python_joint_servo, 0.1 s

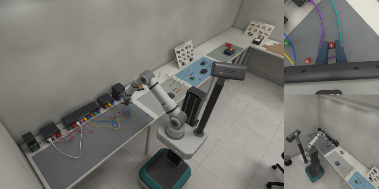R joints 84 48 104 -63 20 105, 51 -600 79, -27 -33 -90, -77 64 0, 14. Torso joints 584. Base. Camera 971 400 1419, -57 -49 -66, -69 72 6
arm.servo_j([1.473, 0.841, 1.818, -1.105, 0.347, 1.827])
arm.gripper.move(0.014)
torso.move(0.584)
base.move(0.000, 0.000, 0.000)

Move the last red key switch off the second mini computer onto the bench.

arm.servo_j([1.483, 0.873, 1.790, -1.118, 0.340, 1.831])
arm.gripper.move(0.009)
